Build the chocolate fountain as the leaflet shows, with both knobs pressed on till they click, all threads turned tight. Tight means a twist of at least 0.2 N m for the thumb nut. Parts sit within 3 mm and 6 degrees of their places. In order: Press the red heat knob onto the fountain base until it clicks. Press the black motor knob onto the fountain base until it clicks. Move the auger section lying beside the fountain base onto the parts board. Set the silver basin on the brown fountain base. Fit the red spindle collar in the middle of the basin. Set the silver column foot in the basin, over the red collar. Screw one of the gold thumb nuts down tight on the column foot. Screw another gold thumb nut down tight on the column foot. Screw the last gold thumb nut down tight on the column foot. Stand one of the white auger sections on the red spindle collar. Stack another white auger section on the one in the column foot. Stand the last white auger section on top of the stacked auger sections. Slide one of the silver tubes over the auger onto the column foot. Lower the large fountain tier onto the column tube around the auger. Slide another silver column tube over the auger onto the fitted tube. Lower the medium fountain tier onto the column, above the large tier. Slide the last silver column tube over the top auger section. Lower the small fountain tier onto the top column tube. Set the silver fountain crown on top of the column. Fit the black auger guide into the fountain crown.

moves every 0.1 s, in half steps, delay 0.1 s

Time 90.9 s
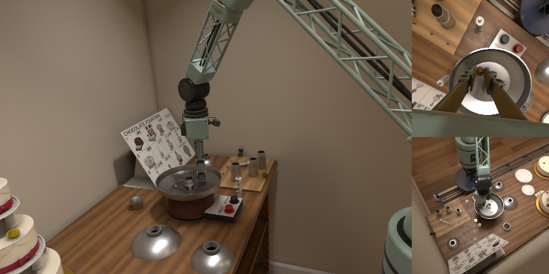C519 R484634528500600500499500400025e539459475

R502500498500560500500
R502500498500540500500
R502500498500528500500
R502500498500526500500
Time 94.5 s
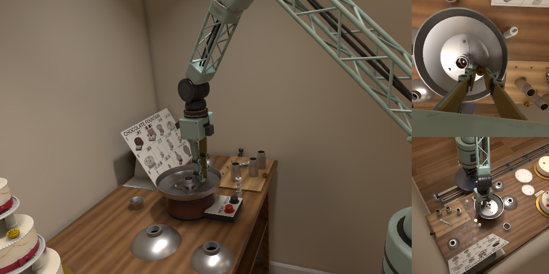C519 R484634528500600500547500588025e538459475

R500500498500500502510
R498500498500500502506
hold
R500500500
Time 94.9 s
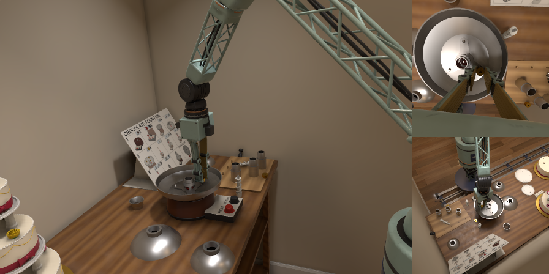C519 R484634528500600500547500588032e538459475

R502500502500496500500
R500500500500472500500
R500500500500440500500
R500498500500428500500
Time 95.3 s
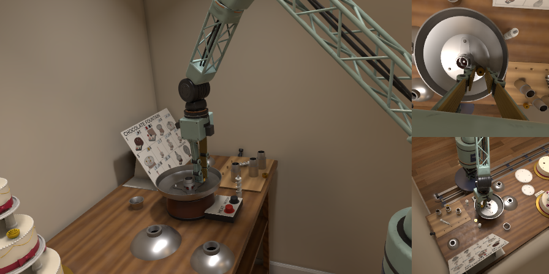C519 R484634528500600500535500594031e538459475

R500500500500442500500
R500500500500462498500
R500500500500472498500
R500500500500472500500
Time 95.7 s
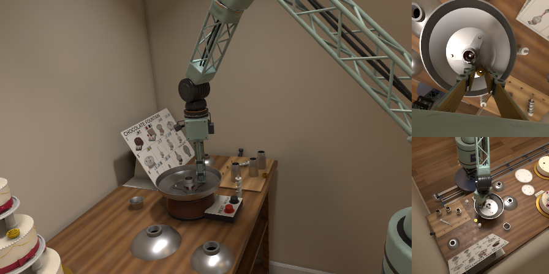C519 R484634528500600500499500600031e538459475

R500500500500472500500
R500500500500474500500
R500500500500474500500
R500500500500468500500
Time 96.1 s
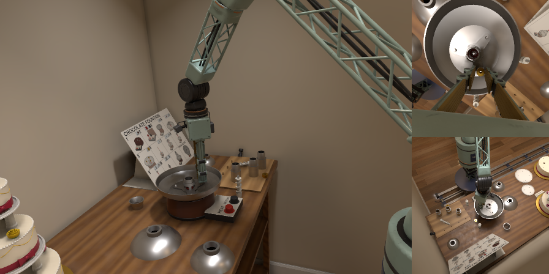C519 R484634528500600500477500597031e538459475

R500500500500448500500
R500500500500428500500
R500500500500420500500
R500500500500418500500
